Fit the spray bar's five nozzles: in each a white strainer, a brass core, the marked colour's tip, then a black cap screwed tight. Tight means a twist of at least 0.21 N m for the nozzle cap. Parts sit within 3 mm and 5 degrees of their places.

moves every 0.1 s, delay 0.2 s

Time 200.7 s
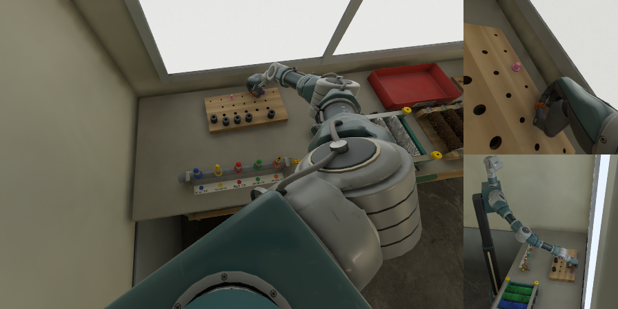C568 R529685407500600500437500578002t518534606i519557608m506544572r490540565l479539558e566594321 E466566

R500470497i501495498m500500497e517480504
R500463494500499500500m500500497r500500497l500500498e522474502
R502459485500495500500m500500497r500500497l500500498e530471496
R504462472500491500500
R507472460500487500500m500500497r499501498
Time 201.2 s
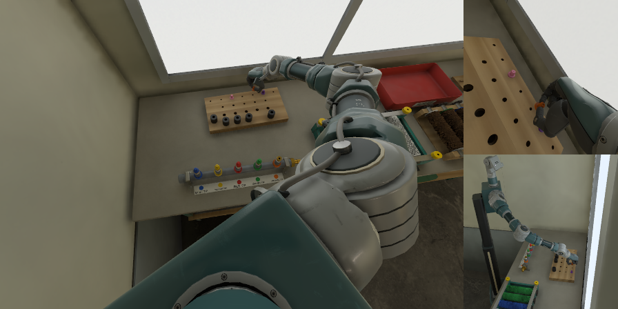C568 R529671406500600500436500577001t518534606i519557608m506544568r491540560l479540555e578581321 E466566

R508483452500484500500m500501498l500501499
R508491449499482500500
R508494449499482500500
R508495449499482500500t500503499r500501499l500501499
R508495450500481500500
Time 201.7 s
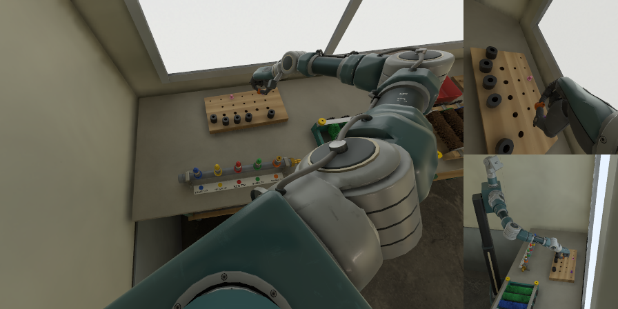C568 R533660384500600500418500557001t518534606i519557608m506545565r490541558l478541553e595568311 E466566

R508495450500481500500
R508495449500482500500
R509495449499482500500
R509495449499482500500
R509495450499482500500
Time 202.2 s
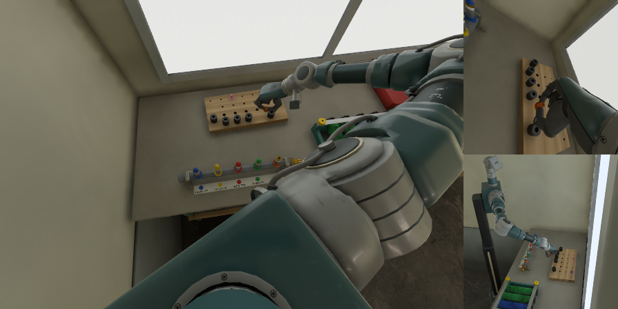C568 R538657358500600501404500528002t518534606i519556608m506545565r490542557l478542552e603554304 E466566

R509495450500482500500
R509495450500482500500
R509496450499482500500
R509497450499483500500
R508501454499484500500
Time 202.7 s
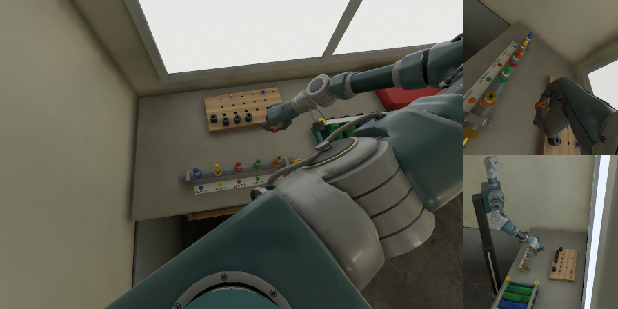C568 R543655331500600501400500495002t518534606i519556608m506545565r490542557l478542552e605542299 E466566

R506510462500487500500
R504518474500491500500
R502519487500495499500
R500514497
R499507499
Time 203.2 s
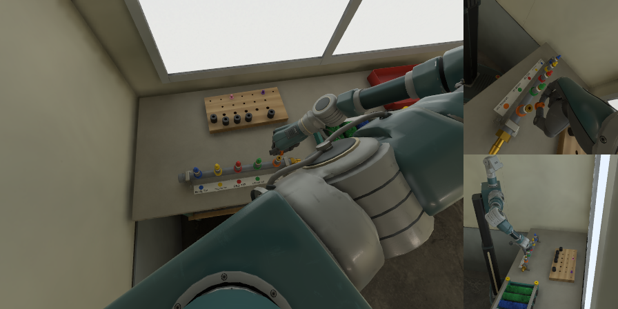C568 R547660312500600501404500472002t518534606i519556608m506545565r490542557l478542552e606542299 E466566

hold
hold
hold
hold
R499500500
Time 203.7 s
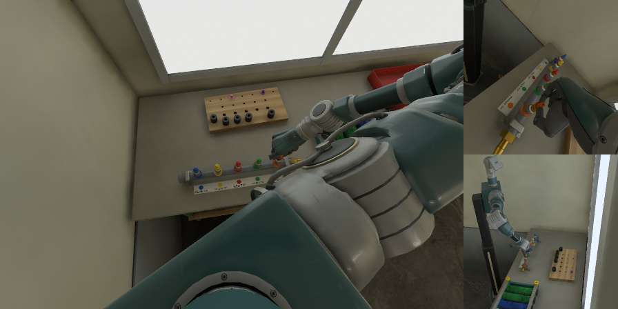C568 R547662312500600500404500472002t518534606i519556608m506545565r490542557l478542552e605544300 E466566

R499500501
hold
R499500500
hold
hold
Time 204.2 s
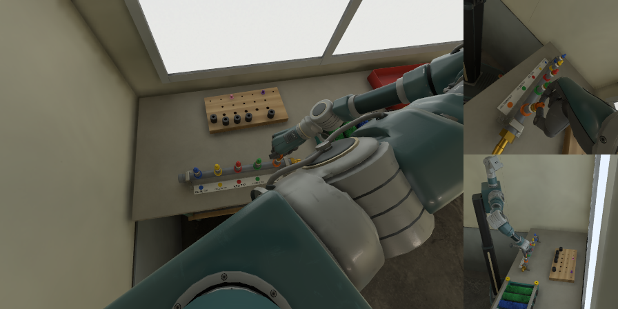C568 R547662313500600500404500472002t518534606i519556608m506545565r490542557l478542552e605544300 E466566

R499501499498500504500
R498503499497500508500
R498502499498500506500
hold
hold
R499502499
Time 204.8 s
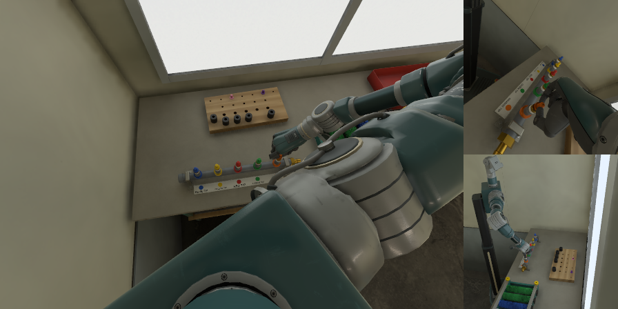C568 R546663312493600497404492472002t518534606i519556608m506545565r490542557l478542552e605546300 E466566

R500504499
R500504499
R499503499
hold
hold
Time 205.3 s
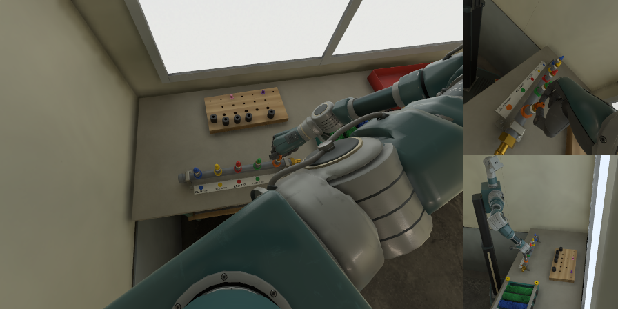C568 R547665312493600497404492472002t518534606i519556608m506545565r490542557l478542552e605548300 E466566

hold
R500499499500501500500t500501500i500498499
Rt500500499i500499500
R499500499500501500500t500499500i500501500
Rt500498500i500502500
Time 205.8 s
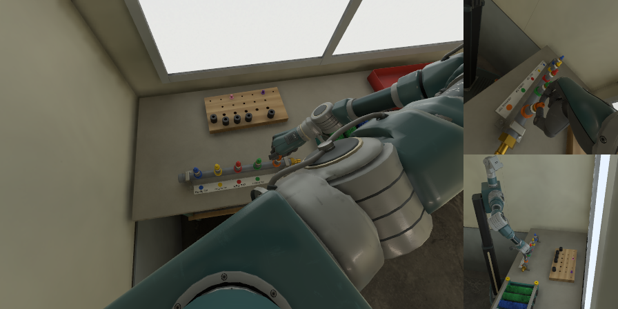C568 R547665312493600497404492473002t518534606i519557608m506545565r490542557l478542552e605547300 E466566

Rt500497500i500502499
Rt500497501i500503500
R499499499t500494501i499508500m500499504r500500502l500499501
R499497499t500496500i499507500m500500506r500500504l501498505
R499491499500499500500m500499507r500499503
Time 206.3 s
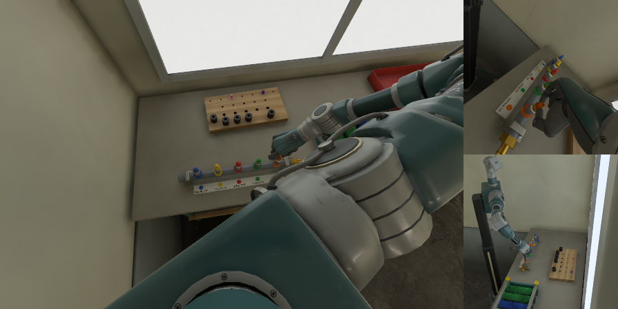C568 R547665312493600497404492473007t518530607i519560608m506545565r490542557l478542552e605548300 E466566

R499484499t500500499m500500505r500497504l500499502
R499475499m500499504r500498504l500500502
R498470501m500500502r500499503
R490472508
R482479515r500501501l500500502
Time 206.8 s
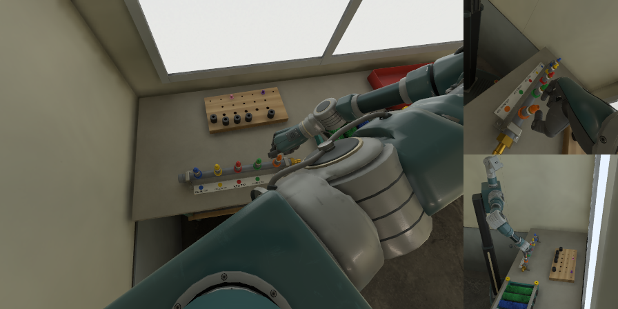C568 R547657312493600497404492472013t518527606i518566608m506543573r490539564l478539557e606540297 E466566

R482488515r500501501
R486495512r500501501
R492498506r500500501
Rr500500501
hold
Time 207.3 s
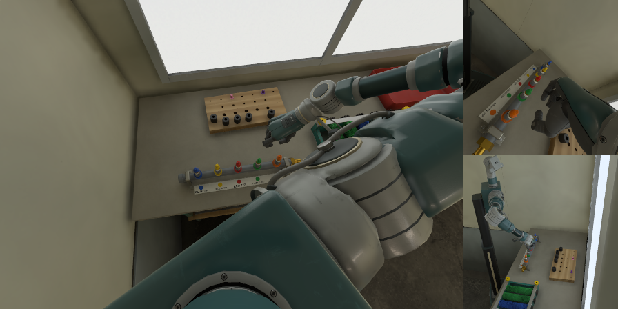C568 R540649319493600497404492472013t518527606i518566608m506544574r490540565l478539559e606540298 E466566

hold
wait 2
Rt500500502i499502502m500500501
Rt500494509i499509510m499501512
Rt500480517i501524517m498514535
Rt499469516i505533514m499537547
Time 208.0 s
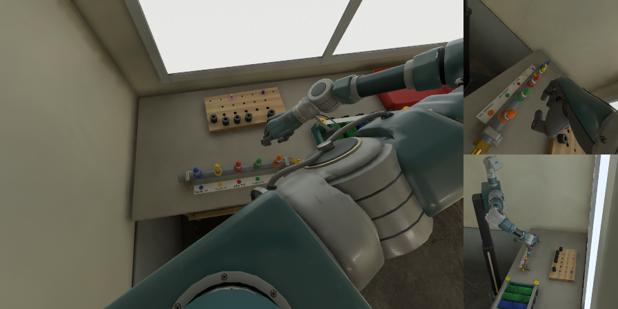C568 R539649319493600497404492472015t518526609i517569612m506543577r490540566l478539559e606540298 E466566

Rt500469508i504526505m501557537
Rt498479500i505512500m502543518
Rt498490498i503505499m501528502
Rm500512500
Rm500508499
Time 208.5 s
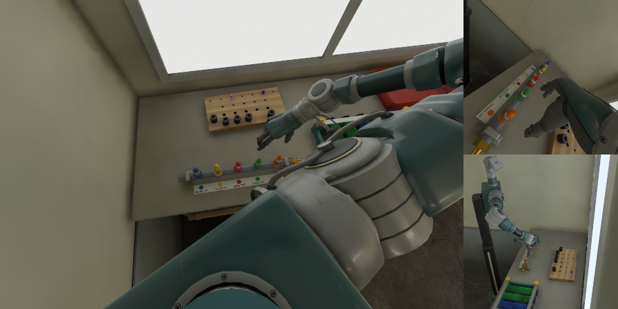C568 R539649319493600497404492472096t516489623i522603625m506599626r490540566l478539559e606540298 E466566

hold
R496498501501502500500t500505501i501495500m500493499
R491496506501505499500t500511501i500489500m500488500
R485493512500510499500t500513501i500490500m500488500
R479490517500514499500t500513500m500487500
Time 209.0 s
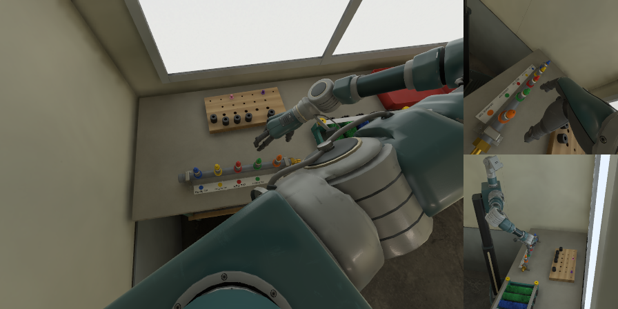C568 R538648321493600498403493475091t515493624i524598627m506600625r490540566l478539559e606540298 E466566

R476487520501517498500t500512500i500493499m500488500
R475487521501518498500t500513500i500489500m500488500
R474487521500518498500t500512500i500488500m500489500
R474487521500518498500t500505500i500490500m500495500
R473488520500518498500t500503500i500495500m500496500
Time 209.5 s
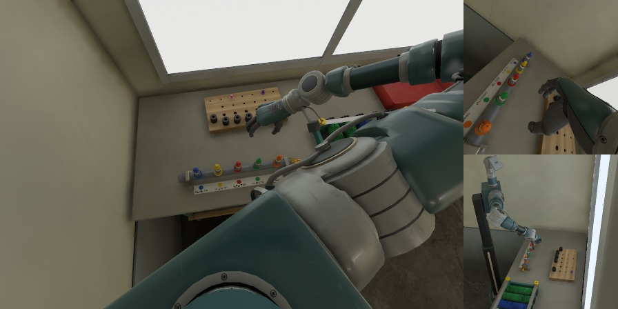C568 R527643332496600500400497505054t515513624i523582626m506581625r490540566l478539559e604540301 E466566

R474488519500517499500t500499500i501500500m500499500
R477489517500515499500t500505500i500499500m500497500r500500499l501500499
R482491514500512499500t500502500i500499500m500499500r499500500l501500500
R488494508500509499500t500504500i500497500m500498500r500500499
R495497503t499500500i500499500m501500500r500500501
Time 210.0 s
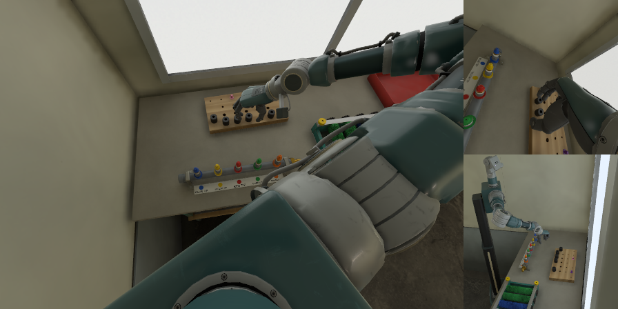C568 R515637342500600499405500532045t515517624i524577626m506576625r490540566l479540559e602547305 E466566

R498498499501501500500
Rt500499500m500501500
hold
hold
R499500499 B500500499
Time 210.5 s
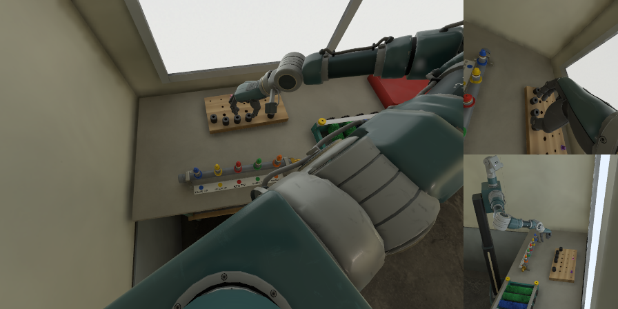C568 R514636343500600500407500536044t515517624i524576626m506577625r490540566l479539559e602548305 E466566

R498500499 B500501497
R496500499500499500500 B500502495
R495500499 B500502494
R495499499500498500500 B500502493
R494499500 B501503491
R494500500500498500500 B501504489
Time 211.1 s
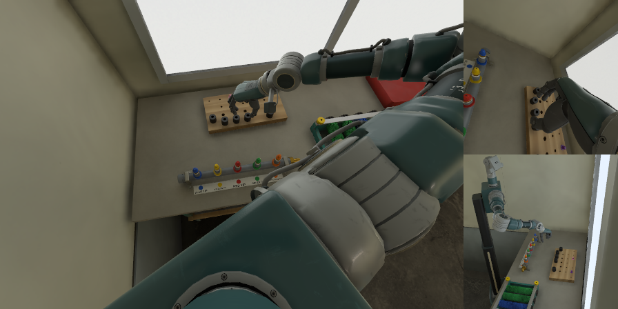C568 R513636344500600500406500535045t515517624i524576626m506577625r490540566l479539559e602552305 E466566

R492500500500498500500 B501504488
R491499500500497500500 B500504487
R491499501500497500500 B500505486
R491500501500497500500 B500505484
R490500500501497500500 B501505483
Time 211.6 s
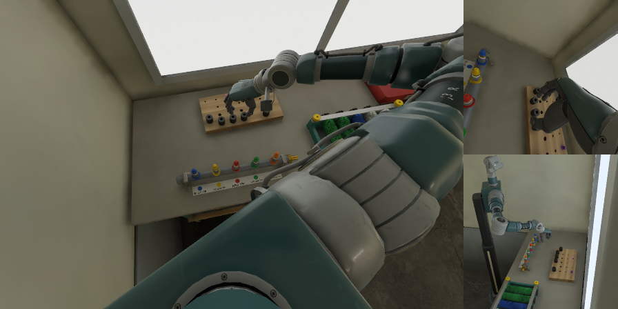C568 R509636345500600500405500530045t515517624i524576626m506577625r490540566l479539559e601560306 E466566

R489499501501497500500 B501506482
R488500501500496500500 B501507481
R487499501500496500500 B501507480
R487499500500496500500 B501506479
R488500501500496500500 B501507478
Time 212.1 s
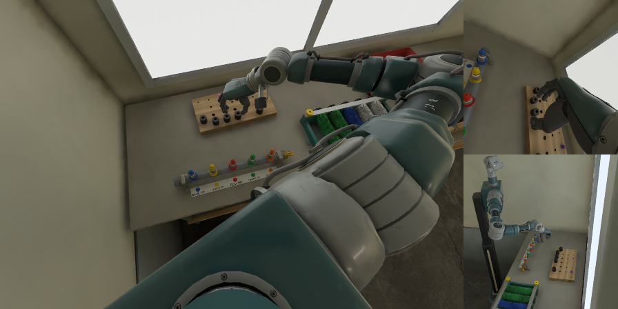C568 R503636346500600500403500523045t515517624i524576626m506577625r490540566l479539559e598571307 E466566

R487500501500496500500 B501507477
R486499500500495500500 B501508477
R485499500500495500500 B501508476
R485500500500495500500 B501508476
R485500499501496500500 B501508475
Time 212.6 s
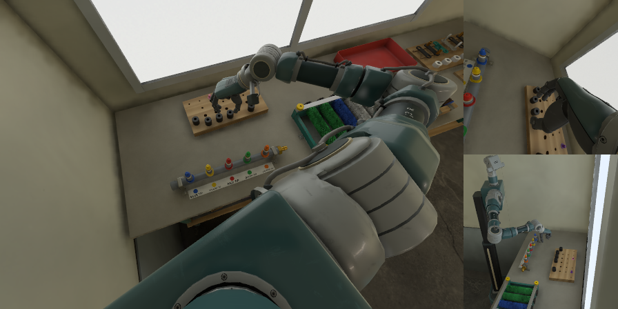C568 R496636347500600499401500515045t515517624i524576626m506577625r490540566l479539559e593581309 E466566

R485500499501496500500 B501508475
R485499499500495500500 B501508475
R485499499500495500500 B501508475
R485499499500495500500 B501508475
R485499498500495500500 B501508475
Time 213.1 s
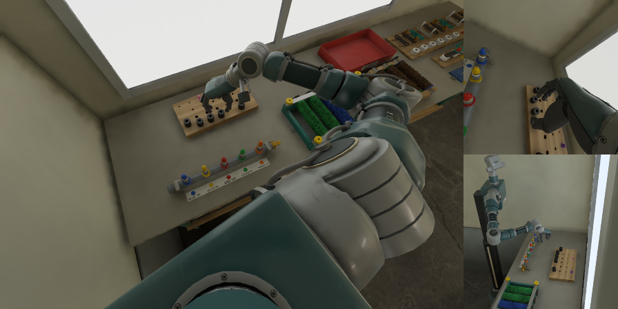C568 R488636348500600500400500506045t515517624i524576626m506577625r490540566l479539559e585588312 E466566

R485500498500495500500 B501508475
R485500498500495500500 B501508476
R486499498500496500500 B501508476
R486499497500496500500 B501507477
R486500497500496500500 B501507477
